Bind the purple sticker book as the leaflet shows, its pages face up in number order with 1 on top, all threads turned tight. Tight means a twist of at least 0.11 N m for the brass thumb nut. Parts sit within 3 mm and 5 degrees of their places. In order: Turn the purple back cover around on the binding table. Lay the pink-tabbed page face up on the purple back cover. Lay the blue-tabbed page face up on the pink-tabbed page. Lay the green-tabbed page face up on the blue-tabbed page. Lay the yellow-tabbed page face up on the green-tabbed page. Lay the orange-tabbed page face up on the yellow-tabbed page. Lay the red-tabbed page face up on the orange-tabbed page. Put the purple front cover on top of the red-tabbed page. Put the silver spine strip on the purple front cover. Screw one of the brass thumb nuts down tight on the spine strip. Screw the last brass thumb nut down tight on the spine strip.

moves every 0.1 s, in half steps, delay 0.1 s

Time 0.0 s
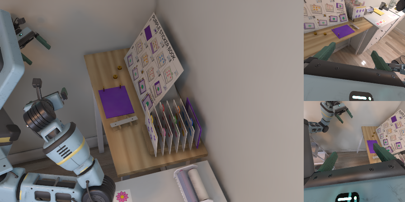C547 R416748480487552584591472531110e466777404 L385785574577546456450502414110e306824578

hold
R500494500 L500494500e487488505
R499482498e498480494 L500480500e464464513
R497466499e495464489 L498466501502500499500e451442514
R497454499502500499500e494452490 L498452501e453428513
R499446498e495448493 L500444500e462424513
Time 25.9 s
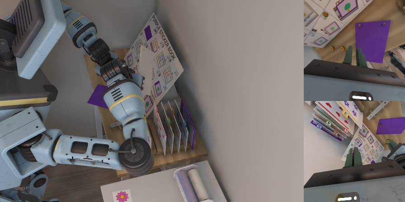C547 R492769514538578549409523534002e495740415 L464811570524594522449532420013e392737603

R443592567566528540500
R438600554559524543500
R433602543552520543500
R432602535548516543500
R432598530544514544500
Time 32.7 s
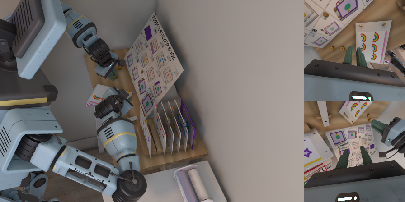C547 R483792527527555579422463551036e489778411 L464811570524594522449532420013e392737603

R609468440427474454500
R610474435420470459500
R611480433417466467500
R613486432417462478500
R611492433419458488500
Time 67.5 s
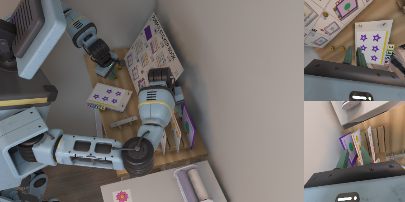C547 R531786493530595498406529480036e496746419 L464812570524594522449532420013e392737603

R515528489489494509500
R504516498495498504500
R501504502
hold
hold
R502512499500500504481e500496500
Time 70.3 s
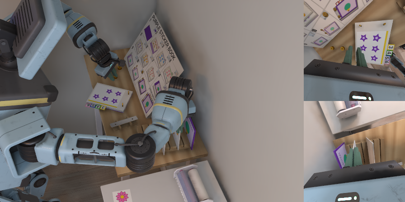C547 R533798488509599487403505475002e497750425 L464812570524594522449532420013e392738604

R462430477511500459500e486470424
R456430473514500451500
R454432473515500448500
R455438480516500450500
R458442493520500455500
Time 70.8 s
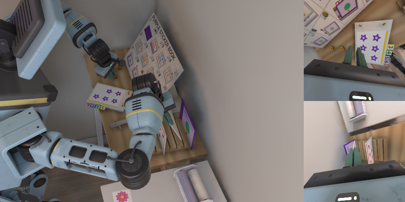C547 R523779481550586499416549479002e493744407 L464812570524594522449532420013e392738604

R459452528535502468500
R457466563550502486500
R450492594569502504500e504514509
R444514612581504523500
R439538610584508537500
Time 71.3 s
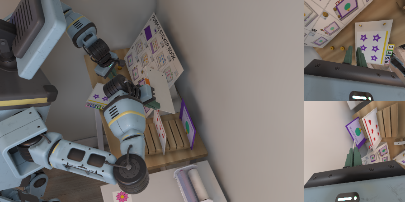C547 R510771496564569533424564511002e491744403 L464812570524594522449532420013e392738604

R435558600583510544500
R432576587580512547500
R432582576574514549500e490594506
R428586567569514552500
R429586559563514554500
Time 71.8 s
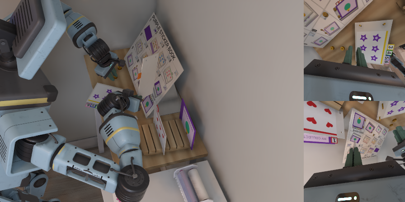C547 R492788520544551574413504549002e491764406 L464811570524594522449532420013e392738604

R427588554560514555500
R426584552557512554500e436634518
R417580551555510555500e417636519
R411574552552508558500e394636520
R403564553549504560500e375628523
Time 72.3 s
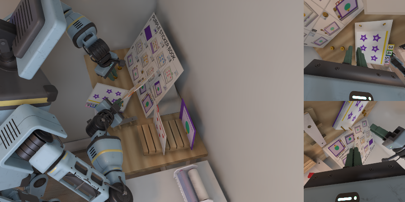C547 R471810535533525591436436541002e477799411 L464812570524594522449532420013e392737604

R397552555547500561500e361612529
R394536557541496563500e359592537
R390516558535492563500e366570542
R396498556529490555500e387548547
R407486552524490547500e413528547
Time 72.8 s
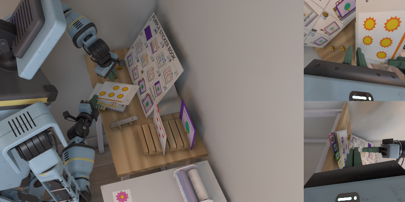C547 R443819551522504597486401507002e441828420 L464811570524594522449532420013e392738604

R435490538514490533500e445514534
R465500521508492518500e470506517
R490508506503496507500e489502505
R502510499e497502499
Re501500497
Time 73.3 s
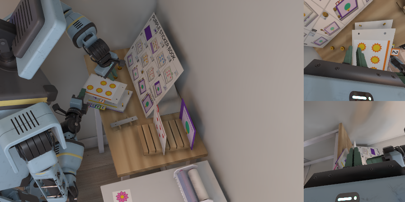C547 R431819558516498599508400497002e426832428 L464811570524594522449532420013e392737603

hold
R503500501
hold
hold
R504498498
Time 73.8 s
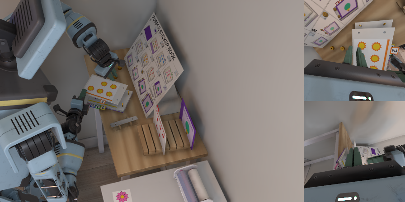C547 R432820558516499599508400497002e426832428 L464811570524594522449532420013e392737604

R507500497
R516502496
R521502493
R523502493502500499500
R519504494
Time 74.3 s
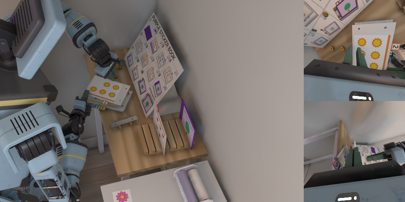C547 R436820557516498599507400497002e429831426 L464811570524594522449532420013e392737604

R512508497
R506510500
R502510499
R499510498
R500510500
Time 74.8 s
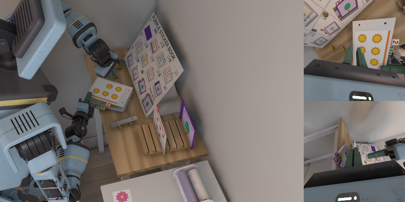C547 R438822556516498599507400496002e429831425 L464811570524594522449532420013e392737604

R500510500
R500508500
R500506500
hold
hold
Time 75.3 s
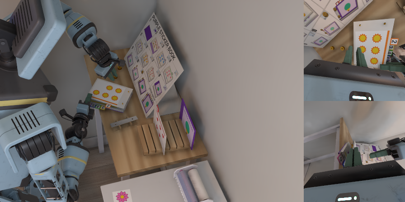C547 R438824556516498599507400496002e427832425 L464811570524594522449532420013e392737604

R500504500
R500506500
R500506500
R500506500500500500510
R500504500500500500509
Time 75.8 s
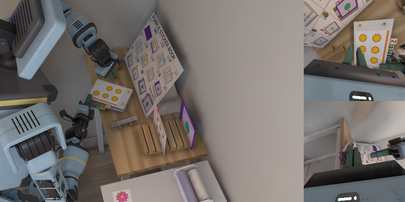C547 R438825556516498599507400496004e426832425 L464811570524594522449532420013e392737604

hold
hold
hold
R490498498
R478498494
R460496488
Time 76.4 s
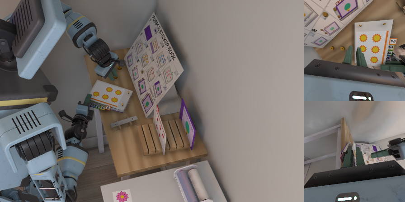C547 R437826556516498599507400497011e425832425 L464812570524594522449532420013e392737604

R450494484
R451484481e473500483
R464474480498500496500e499498483
R497466473495498487500e552492479
R535460468487496475500e607480477
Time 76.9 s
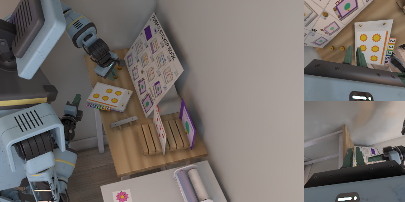C547 R426821551516498599505400498011e419832421 L464811570524594522449532420013e392737604

R572462459477494460500e654458475
R596468454466494449525e679430473
R604472453458494446500e678406481
R602474454454494446500
R598478453451492444500
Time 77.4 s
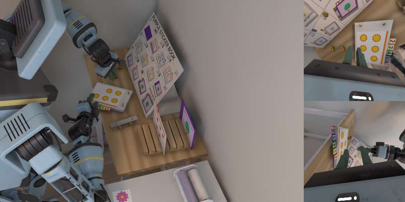C547 R448812539514521597463411525036e459817414 L464812570524594522449532420013e392737604

R596478456448490443500
R596478456445488445500
R599476452441484446500e574368495
R600474448439480447500e556372494
R602470443432474450500
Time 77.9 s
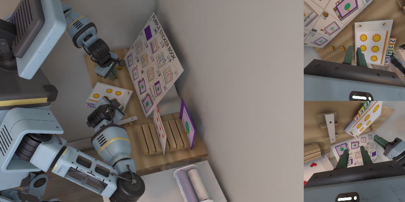C547 R474806526525558578422464552036e487783411 L464811570524594522449532420013e392737603

R603466436424468453500
R598460429422462463500
R594456424421460472500
R589450422423458480500
R584448420424456488500
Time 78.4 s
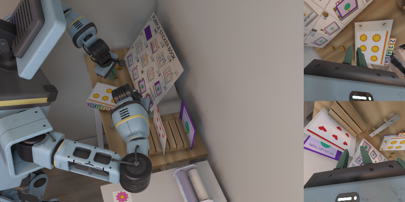C547 R502796506533588534406526523036e494755411 L464811570524594522449532420013e392737604

R576454421431458496500e503448518
R568466429442464500500e502460514
R548488448459476506500
R528510469474486511500
R514516488486494508500
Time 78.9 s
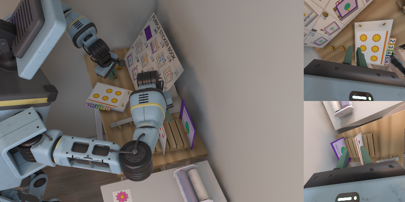C547 R519788487528596495406526478036e495743413 L464812570524594522449532420013e392738604

R505514496495498504500
R500508500
R500504500
hold
hold
R500510500499500507481
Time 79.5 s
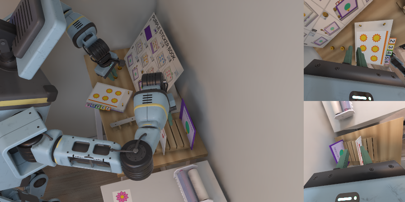C547 R520790486525596492406522475036e495744415 L464811570524594522449532420013e392738604

R501524497496500512500
R502540495495500519500
R502550495493500525500
R502548495494498522500
R500540496496498517500
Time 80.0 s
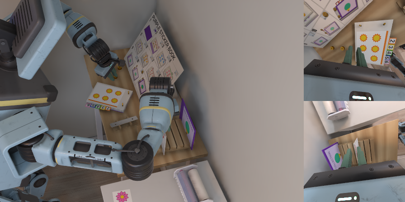C547 R520798486511599488404508474017e496748417 L464811570524594522449532420013e392738604

R498526496
R499514498
R502504499500500500500
hold
R501500502
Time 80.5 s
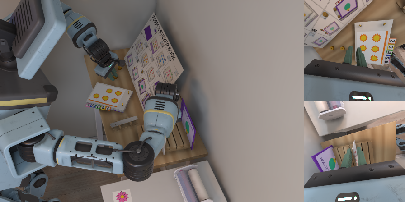C547 R520805485504599486404500473017e496751418 L464811570524594522449532420013e392738604

R500500500500500500483
R500500500
hold
hold
hold
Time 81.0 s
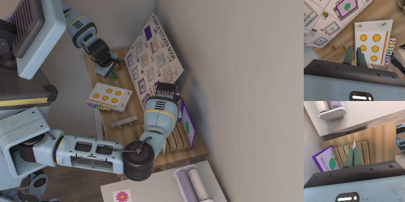C547 R520805485504599486404500474002e496751418 L464811570524594522449532420013e392738604

hold
R498490501
R498476501e499484498
R490456502505498496500e498476490
R478438509512500493500e496474480
R459428526523506493500
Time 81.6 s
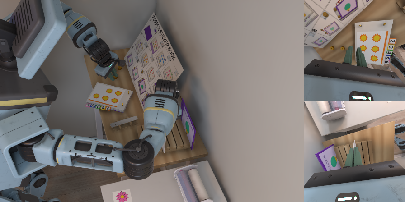C547 R520800485506599487404502474002e496748417 L464811570524594522449532420013e392737604

R441426546537514495500
R426440567550526501500
R416458580560540510500
R413486582564548519500e492520464
R413510577567554526500
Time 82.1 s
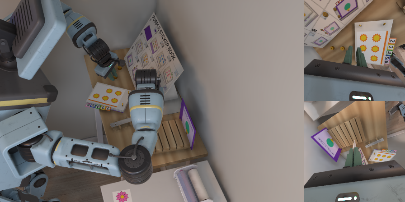C547 R502783499509597524401510496002e494746410 L464811570524594522449532420013e392738604

R419532570565554532500
R425548564559552534500
R433558554551546535500
R439560547544538534500
R442562543542534534500
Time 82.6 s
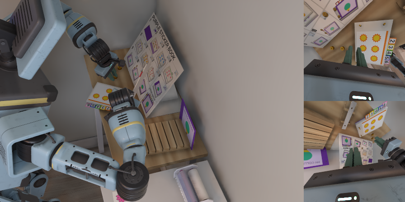C547 R481791518509572569413472540002e492759404 L464811570524594522449532420013e392738604

R441564542541534535500
R441564542541532535500
R438560545539528536500
R437558546538526539500
R429552553542524543500e400640526
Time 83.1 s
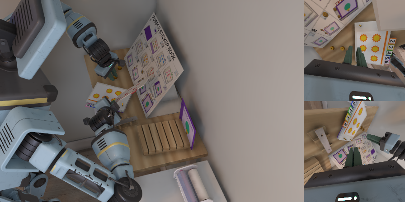C547 R465808530513545588443431544002e483789408 L464811570524594522449532420013e392738604

R419548561545520546500e377638531
R410534570544516549500e359626541
R403520575543512552500e339610551
R409504574538506545500
R420494568532502536500
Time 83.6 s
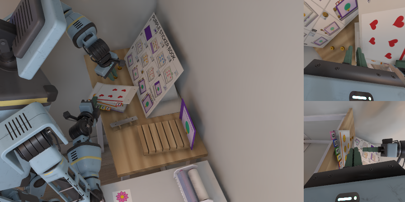C547 R443818547516513598488402515002e449824419 L464811570524594522449532420013e392737604

R449496549523500525500
R475506528514500514500
R494510511
R503510501
R506506498
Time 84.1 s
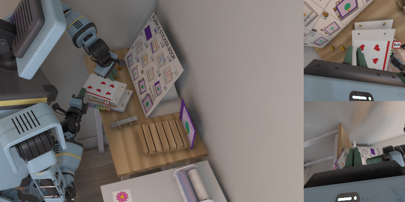C547 R431818559516498599509400496002e424832428 L464811570524594522449532420013e392738604

hold
hold
hold
R504500498
R509500496
R517502495
